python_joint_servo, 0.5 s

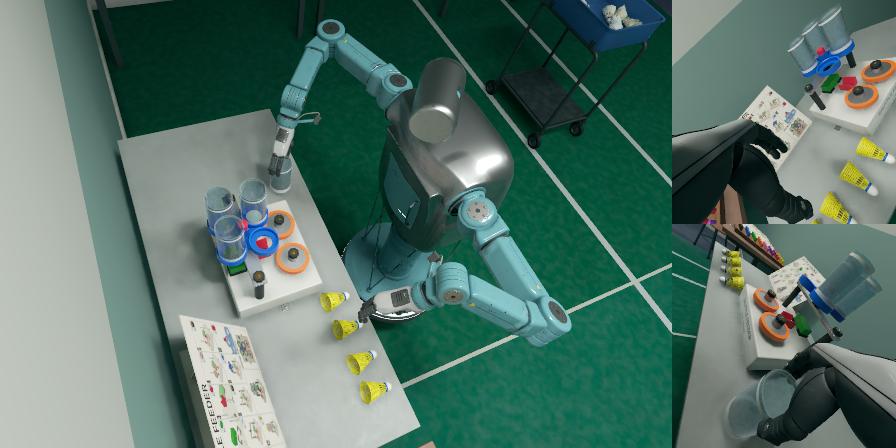R joints 104 78 -99 127 81 -46 6, 461 -254 134, 1 0 -100, 70 71 0, 65, tips 15 7 124, 21 88 125, 4 88 126. L joints 83 92 -42 125 94 -77 21, 438 369 301, 0 0 -100, -97 26 0, 71, tips 15 -4 125, 21 -90 126, 4 -90 125. Torso joints 191. Base. Camera 821 619 1330, -31 -43 -85, -91 40 13
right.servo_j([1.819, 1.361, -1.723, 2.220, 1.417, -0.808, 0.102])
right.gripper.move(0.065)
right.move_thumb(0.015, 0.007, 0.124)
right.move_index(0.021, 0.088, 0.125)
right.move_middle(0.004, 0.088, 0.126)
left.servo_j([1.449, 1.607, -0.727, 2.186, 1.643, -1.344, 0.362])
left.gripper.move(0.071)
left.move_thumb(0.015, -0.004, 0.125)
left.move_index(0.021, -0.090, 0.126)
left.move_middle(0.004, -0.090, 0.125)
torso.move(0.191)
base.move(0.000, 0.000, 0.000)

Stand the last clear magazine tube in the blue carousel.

right.servo_j([2.067, 1.246, -1.628, 2.351, 1.530, -1.033, 0.375])
right.gripper.move(0.050)
right.move_thumb(0.016, 0.020, 0.124)
right.move_index(0.020, 0.078, 0.125)
right.move_middle(0.004, 0.082, 0.125)
left.servo_j([1.453, 1.606, -0.723, 2.186, 1.646, -1.350, 0.362])
left.move_middle(0.004, -0.089, 0.125)
torso.move(0.189)
